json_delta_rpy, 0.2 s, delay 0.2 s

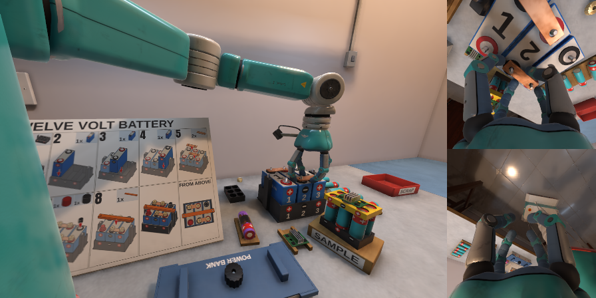R 350 -375 283, 0 0 -100, -82 58 0, 31, tips 0 -23 124, 22 0 123, 0 22 123, -22 0 123. L 563 175 114, 0 0 -100, 50 87 0, 20, tips 0 17 124, 42 0 124, 0 -16 124, -43 0 124. Base. Head 46 14. Camera 142 67 283, 67 70 -25, 72 -70 0

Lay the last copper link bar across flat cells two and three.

{"left": {"grip": 0.23, "thumb": {"thumb_x": 0.0, "thumb_y": 3.6, "thumb_z": 0.6}, "index": {"index_x": 1.2, "index_y": 0.0, "index_z": 0.0}, "middle": {"middle_x": 0.0, "middle_y": -1.4, "middle_z": -0.1}, "ring": {"ring_x": -1.3, "ring_y": 0.0, "ring_z": 0.0}}}
